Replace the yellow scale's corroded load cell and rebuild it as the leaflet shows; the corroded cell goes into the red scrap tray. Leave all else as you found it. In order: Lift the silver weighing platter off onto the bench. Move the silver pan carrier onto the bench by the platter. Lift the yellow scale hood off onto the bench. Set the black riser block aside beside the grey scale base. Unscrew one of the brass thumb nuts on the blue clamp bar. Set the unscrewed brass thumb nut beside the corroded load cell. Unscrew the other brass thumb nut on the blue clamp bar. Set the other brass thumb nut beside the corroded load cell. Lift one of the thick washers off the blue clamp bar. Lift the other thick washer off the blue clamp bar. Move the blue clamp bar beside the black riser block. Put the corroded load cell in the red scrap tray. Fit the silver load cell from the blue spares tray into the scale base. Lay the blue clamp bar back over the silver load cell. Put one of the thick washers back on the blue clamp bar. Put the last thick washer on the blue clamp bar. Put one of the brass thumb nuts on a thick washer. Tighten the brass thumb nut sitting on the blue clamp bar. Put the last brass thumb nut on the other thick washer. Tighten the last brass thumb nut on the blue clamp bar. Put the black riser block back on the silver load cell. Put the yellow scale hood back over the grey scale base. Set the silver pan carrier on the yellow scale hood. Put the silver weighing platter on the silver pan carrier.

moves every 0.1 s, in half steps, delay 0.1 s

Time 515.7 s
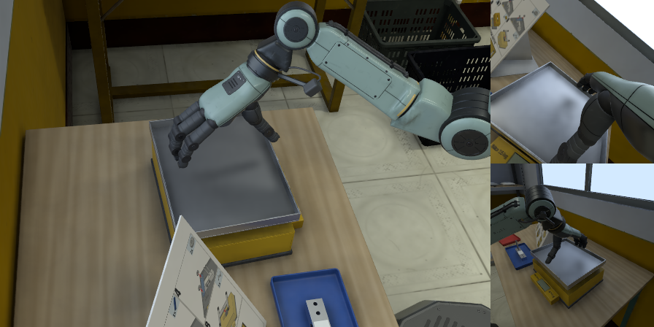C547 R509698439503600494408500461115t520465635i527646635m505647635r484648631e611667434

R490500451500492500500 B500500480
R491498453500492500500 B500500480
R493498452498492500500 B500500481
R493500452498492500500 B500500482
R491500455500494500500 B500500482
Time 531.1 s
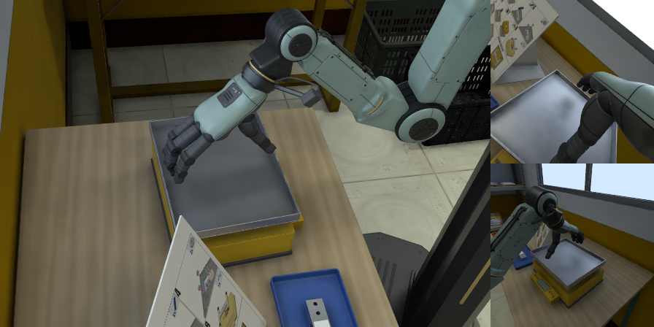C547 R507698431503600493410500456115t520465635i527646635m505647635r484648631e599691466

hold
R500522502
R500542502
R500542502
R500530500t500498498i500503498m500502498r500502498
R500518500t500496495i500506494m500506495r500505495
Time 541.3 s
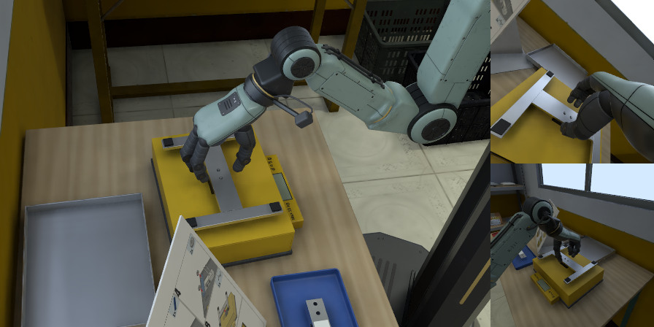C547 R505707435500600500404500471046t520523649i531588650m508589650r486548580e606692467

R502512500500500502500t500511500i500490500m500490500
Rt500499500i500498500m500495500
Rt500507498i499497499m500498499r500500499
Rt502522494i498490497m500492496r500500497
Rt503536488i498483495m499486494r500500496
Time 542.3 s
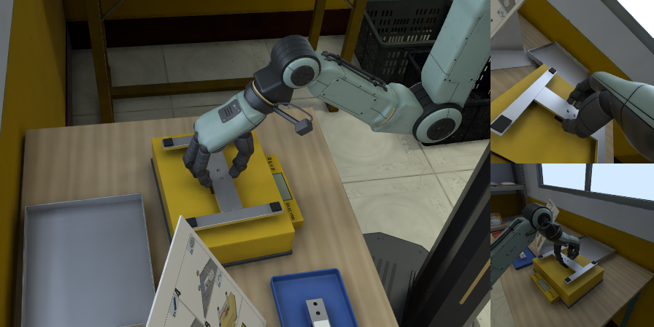C547 R506710435499600500404500471033t519530648i531582650m508582649r486548574e607692467

R500496500
R500482500r500501497
R498464499
R495456497i497481494r500501497
R490458494
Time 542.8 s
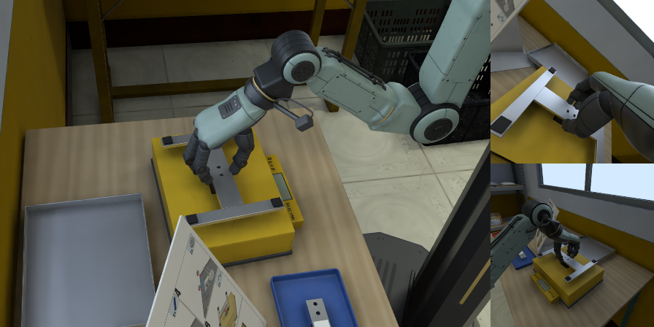C547 R505705435499600500404499471033t519530649i531582650m508582650r486549570e604692466

R471466484502500500500
R450476473504502499500r500502499
R431490461
R419500454502504501500
R414506453503504503500
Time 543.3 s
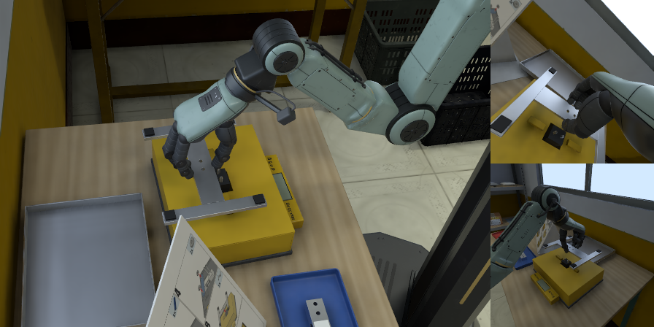C547 R492699428500600502404501473033t519529649i531582650m508582649r486552567e586689460

R415510455503502503500
R415516457503502503500
R413522457503504503500
R413528457503504503500
R416532461503504505500
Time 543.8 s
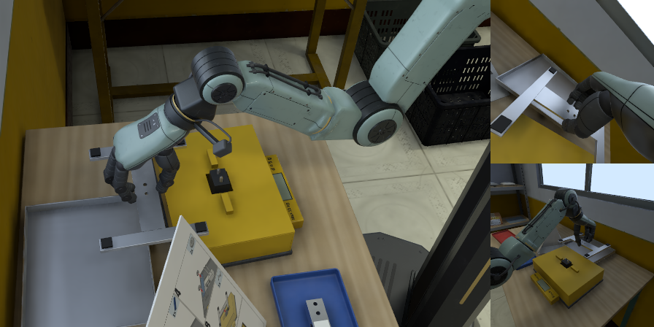C547 R468704416500600506403501476033t519530649i531582650m508582649r486552567e568681451

R422538459503502505500
R429544460503502503500
R444548464501502504500
R462548472
R482544484
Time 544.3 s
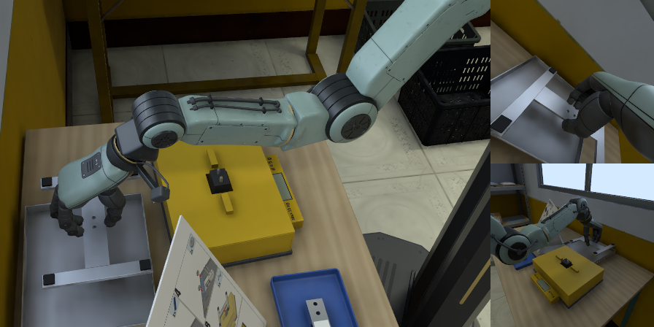C547 R449717405499600509402501478033t519530649i531582650m508582649r486552567e556672444

R494536493
R500520500
R502508501
hold
hold
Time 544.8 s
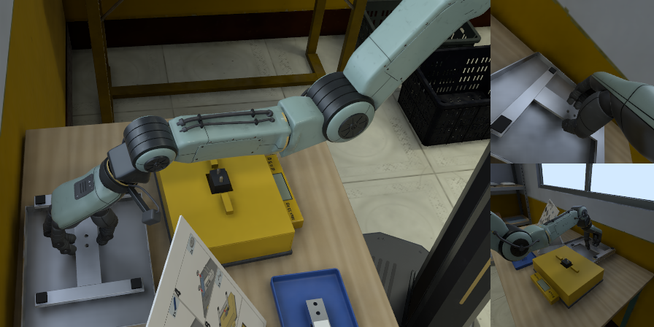C547 R447724404498600509402500478033t519529649i531582650m508582649r486552567e556672444

hold
R500506500502502501500
R500514500504502501500
R502512500
R500506500
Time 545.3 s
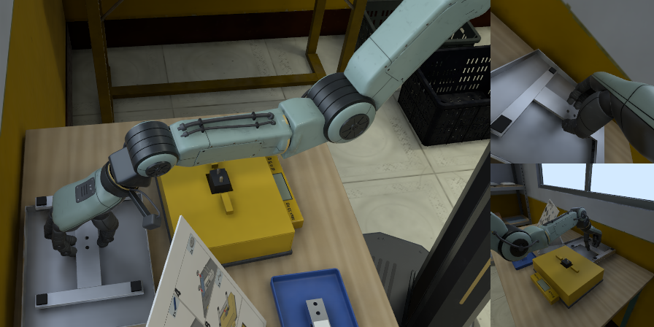C547 R447726404497599510402500479033t519529649i531582650m508582649r486552567e556672444

hold
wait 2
R500500500t502520495i499490498m500491497
Rt501500500i500499500m500499500
Rt500499500i500501500m500501500
hold
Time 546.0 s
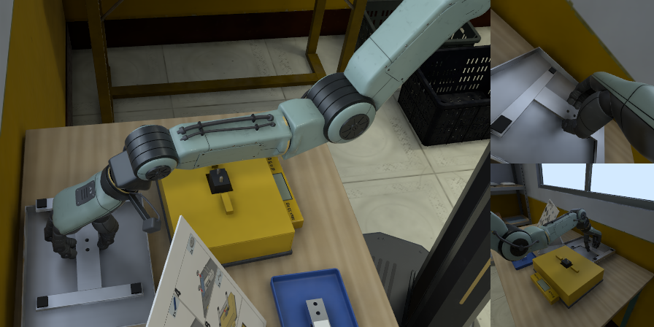C547 R447727404497599510402499479036t520528649i531583650m508583650r486552567e556672444

Rt500500499i500501500m500501500
Ri500501500m500501500
Rt500496500i500505500m500505500r500500501
Rr500498505
Ri500503500m500503500r500499506
Rt500500501i500499500m500499500r500499506
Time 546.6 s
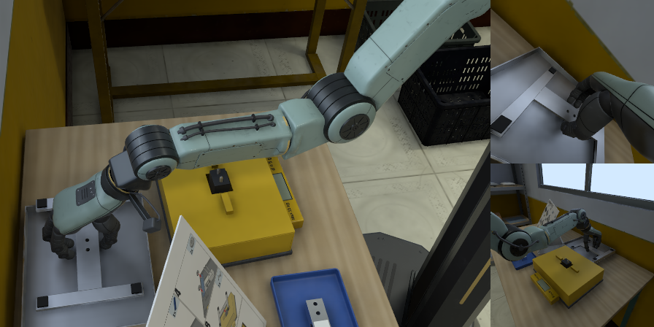C547 R447727404497599510402499479046t519523649i531589650m508589650r486550571e556672444

R500492500t500501500i500499500m500499500r500499506
R500476500r500498505
R500468500r500498504
R502470500r500499503
R500478500
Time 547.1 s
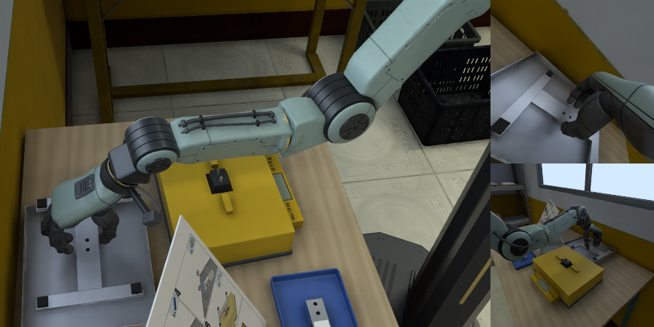C547 R447721404497599510402499479044t519524649i531587650m508588650r486548579e556672444

R500490500
hold
hold
Rt500498501i500504500m500501500
Rt500482502i500522498m500512500r500500506
Rt497460496i499543491m499532496r498513533
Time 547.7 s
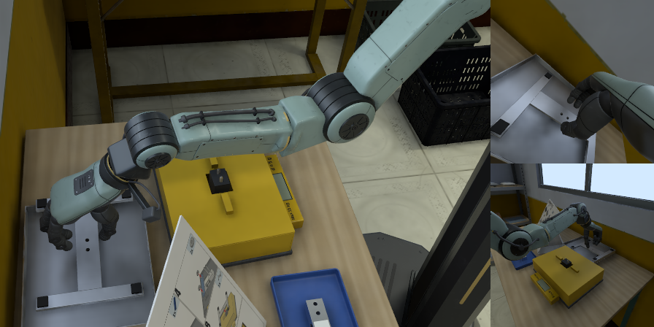C547 R447720404497599510402499479054t519519650i531594650m508591650r486548581e556672443

Rt498445484i497551483m498551487r497557554
Rt500451477i496541481m497553479r495598537
Rt499471481i498527484m498535482r497585511
Rt502489490i499513491m499517488r502553488
Rt501496495r502521489
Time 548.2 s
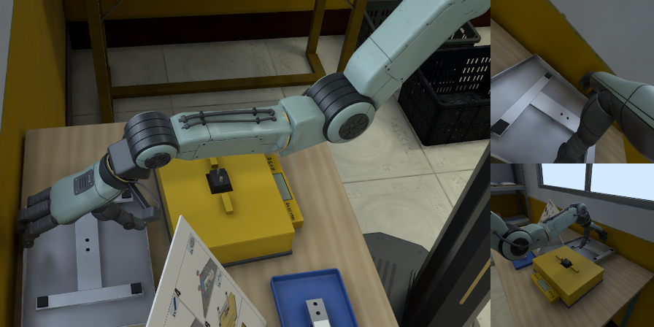C547 R447720404497599510402499479115t518458628i527654627m505654629r482647628e556672443

hold
hold
hold
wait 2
R510482506502492501500t500504503i500496504m500497504r500496504
R521464511504482501500t500506504i500495505m500495505r500495505
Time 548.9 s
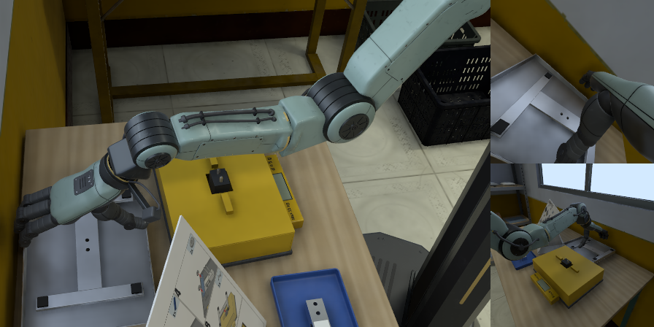C547 R448719404497599511402499478115t519456626i527655626m505655627r483657622e557672444

R533462519504474501500r500495505
R541470523507468502500i500498501m500499500
R545476524507466502500t500508506i500494503m500497501
R545480524507466502500t500500501i500499500m500499500
R545484524507466502500t500504503i500497502m500498501
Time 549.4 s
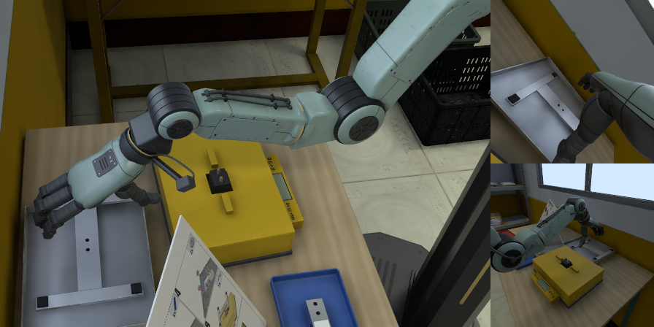C547 R458710409490598514412498452115t519465632i527647632m505650631r483651628e565679451

R545486524507466502500t500497498i500503499m500501501
R545488524507466502500t500498498
R545490526507466502500
R543490527505466503500
R545492524505466503500
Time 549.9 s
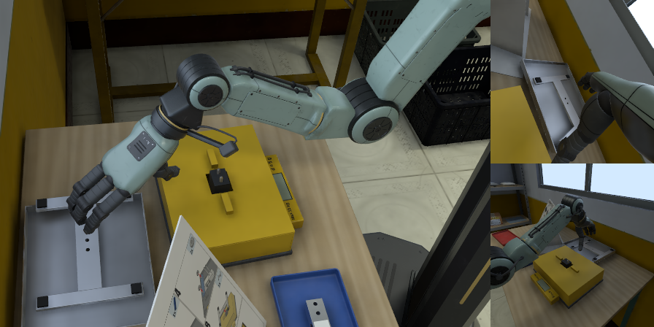C547 R470706416480597516433498426115t519463630i527650631m505651632r483651628e574684457

R545494526505466503500
R545494526503466505500
R543496527503464505500
R546498528505464505500
R545498526503466505500
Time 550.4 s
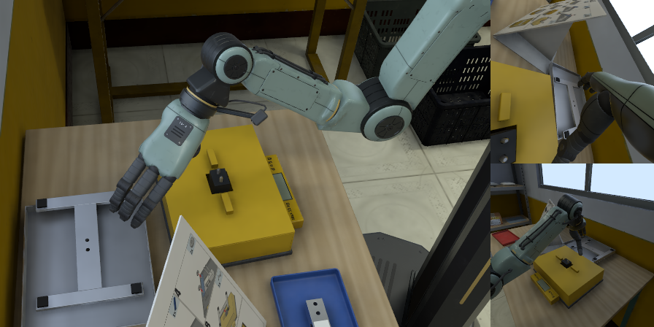C547 R482704423469595511462498407115t519463630i527650631m505651632r483651628e582688463

R543498527501466504500
R544500528501466504500
R544502528501466506500
R543506527501466506500
R543508527501466506500
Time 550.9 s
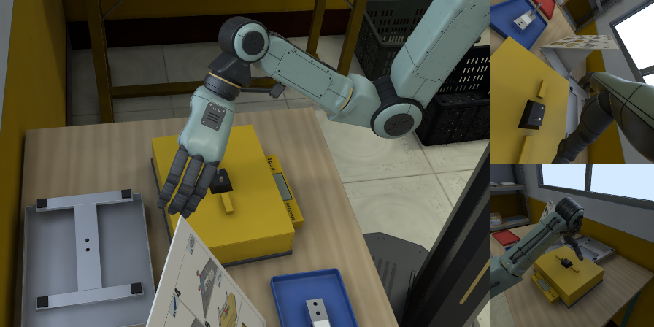C547 R494704430461592500495498400115t519463630i527650631m505651632r483651628e590690467

R543514527501466506500
R541520525499468504500
R529526520500478502500
R515530511500488500500
R505520505500494500500
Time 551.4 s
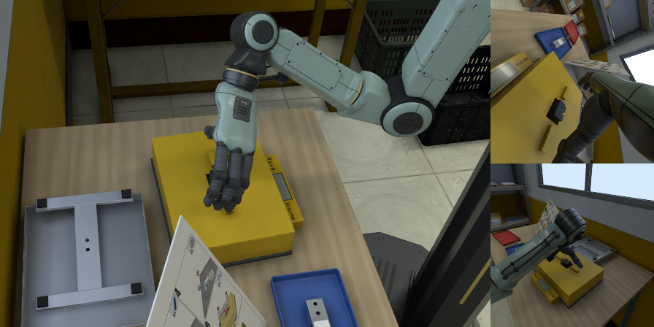C547 R504709435457590489522498402115t519463630i527650631m505651632r483651628e595691469

R502508501
R500502500
hold
R500500500
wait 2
R502512501
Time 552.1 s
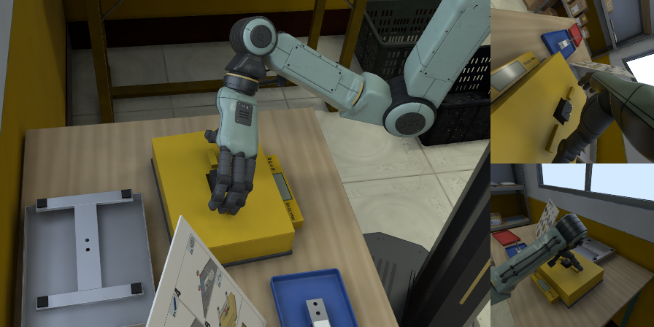C547 R504711436458590489523498403115t519463630i527650631m505651632r483651628e596691469

R503524503
R501522504
R500514502
R500508500
hold
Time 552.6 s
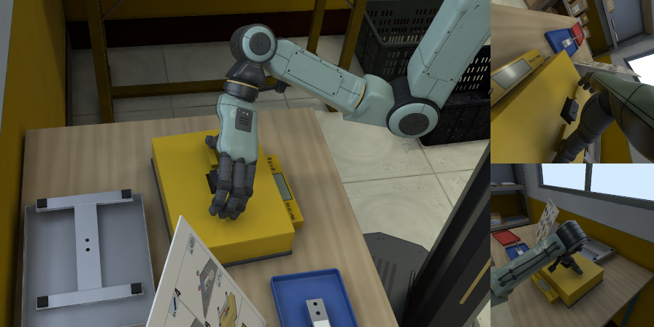C547 R504716436458590489523498403115t519463630i527650631m505651632r483651628e598691469

hold
Rt500500502i500498502m500497502r500498502
Rt500504506i500494505m500494505r500495505
Rt500508507i500491507m500491507r500492507
Rt500511507i500497502m500495504r500494504
Rt501501501i500500499m500495504r500494504
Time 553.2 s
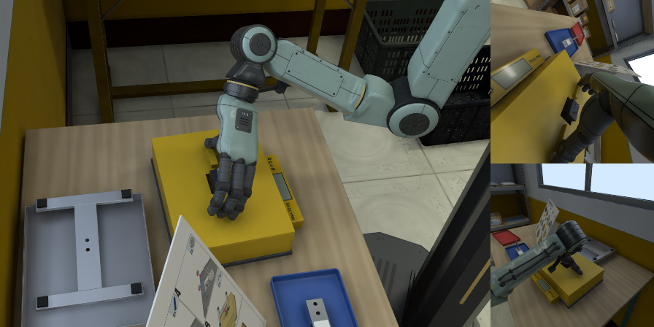C547 R504715436458590488523498403115t519466635i527647635m505643639r484644634e598691469

Rt501499498i500496502m499500500r500495504
Rt501500499i500493504m500499500
Rt500503500
Rt500505503m500499500r500499501
Rt501506504i500494503m500499500
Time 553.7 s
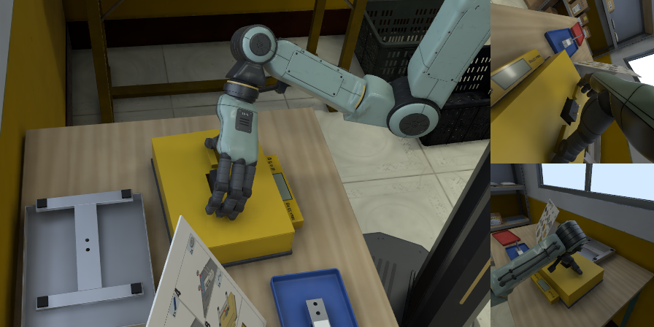C547 R504715436458590489523498403115t519466634i527646636m505641639r484639638e598691469

hold
hold
Ri500493504
R500500500
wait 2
Rt500503502i500494502
Rt500501501i500498501
Rt500500499i500501500
Ri500501499m500501499r500501499
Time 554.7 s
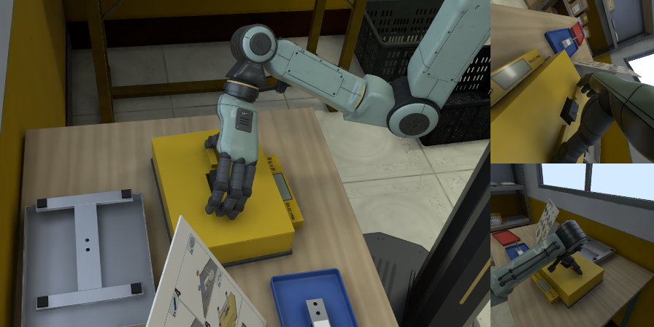C547 R504715436458590489523499403115t519469637i527646635m505640639r484639638e598691469

Rt500498497i500500499m500502498r500502499
Rt500494494i500499499r500502498
Rt500493493i500499500m500502498r500502499
R500498498t503493492m500501499r500501499
Rt509495495
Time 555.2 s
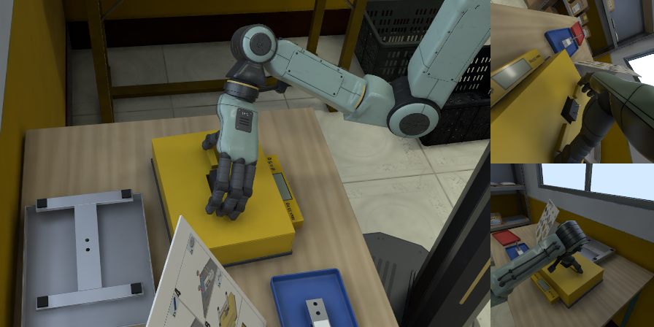C547 R504715436457590489523499403115t508471636i527649633m505643637r484641637e598691469

Rt513496496
Rt514496499
Rt513497500
hold
hold
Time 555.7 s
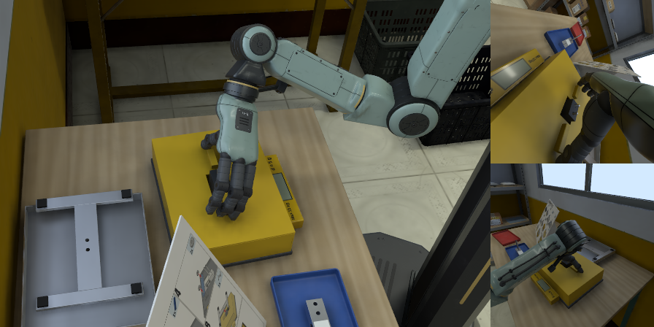C547 R504715436458590489523499403115t515469636i527649633m505643637r484641636e598691469

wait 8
Ri499500501
hold
hold
hold
Ri501500499
hold
hold
hold
hold
hold
Rt503500500i500497502m500501501r500498501
Rt503505503i500493505m500498503
Ri500496503m500497503
Rt501503502i500499500m500496504
Rt501501501i500497502m500501500
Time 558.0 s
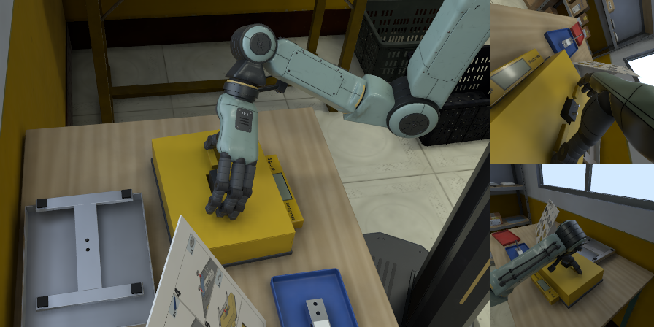C547 R504715436458590488523498403115t518470638i528647635m505641639r484639637e597691469

Rt501506503i500493504m500500499
Rt501512505i499489505m500498499
Rt501514505i499489505
Rt501514505i500488505m500497501r500499501
Ri500488506
hold
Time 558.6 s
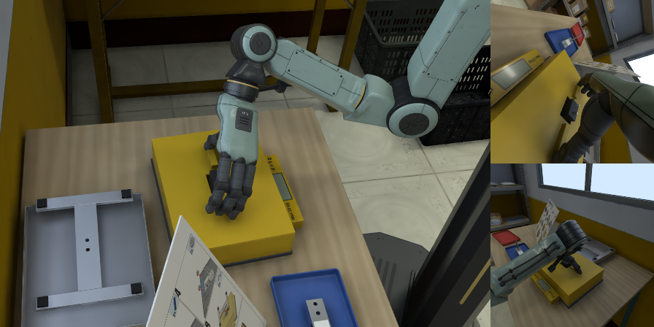C547 R504715436458590488523498403115t518473638i527647634m505638640r484639638e597691469

hold
Rt501506503i500494503
Rt500499500i500499500
Ri500500499m500501499r500501499
Rt500499499i500501499m500502499r500502499
Rt500499499i500501499m500502498r500502498
Rt500498499i500501499m500502498r500502498
Rt500495497i500504495m500505496r500505496
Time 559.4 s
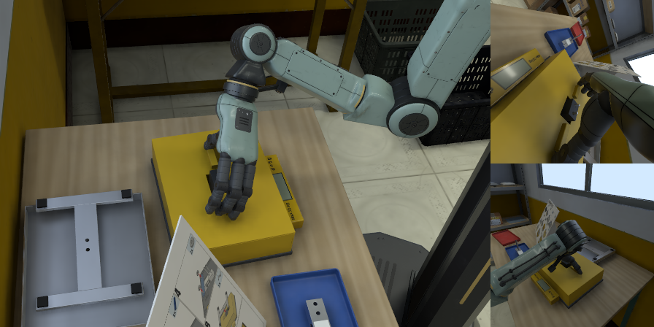C547 R504715436458590489523499403115t518470637i528649632m505639638r484640636e598691469

Ri500504496r500504497
Rt500496496i500502498m500505497r500504497
Rt501498497i500499501m500504498r500505496
Rt501502502i500496503m500500502r500496503
Rt501508505i500493506m500496505r500495504
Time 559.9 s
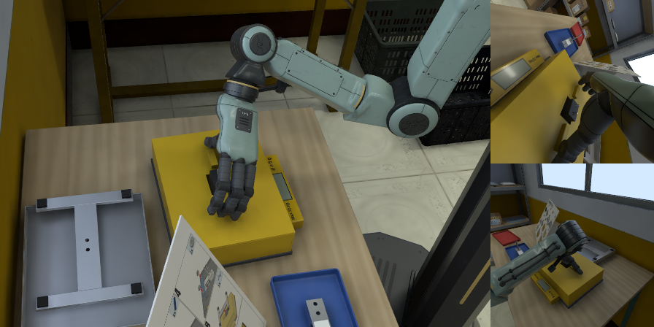C547 R504715436458590489523498403115t519465633i528651630m505646635r484646632e598691469

Rt501510507i500491508m500497504
Rt501504504i500489509m500496504r500496503
Rt501496498i500499501m500501500r500498501
Rt501500499i499497500m500499500
R498502500t500507503i499495501m500497500
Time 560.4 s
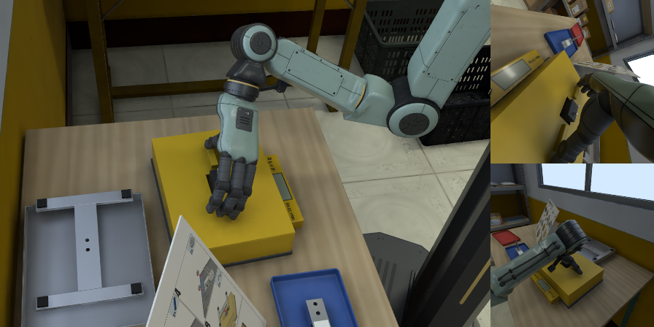C547 R504715436458590488523498403115t520466635i527647635m505643639r484639637e597691469

Rt500512506i500491504m500495501
Rt500510505
Rt500510505i500489506m500496502r500498502
Ri499488506
Rt500510505i499487507m500497502r500498502
Rt500511504r500498502
